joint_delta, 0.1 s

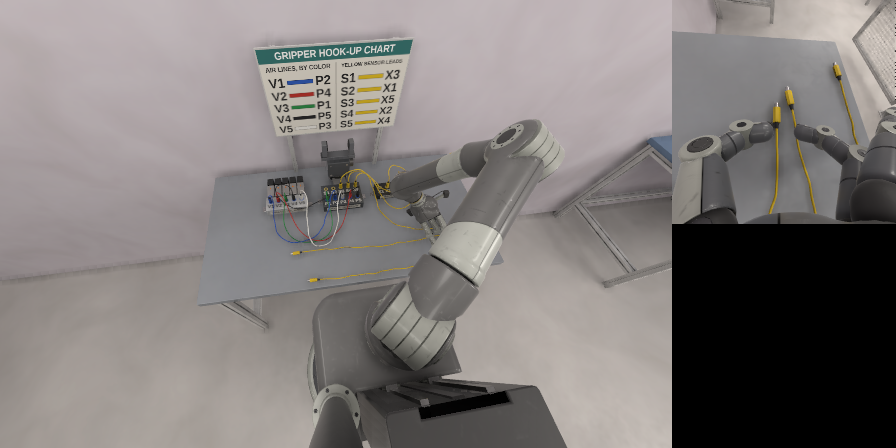R joints 50 65 35 107 108 -86 83, 457 -354 904, -23 -65 -72, -97 18 14, 25, tips 0 -25 158, 30 125 157, 0 23 160, -30 125 157. Torso joints 909. Base. Camera 7 146 1762, 51 -8 -86, -15 -99 0

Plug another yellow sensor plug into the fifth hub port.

R502501501501496500500501t500500500i500500500m500501500r500500500 B500500500
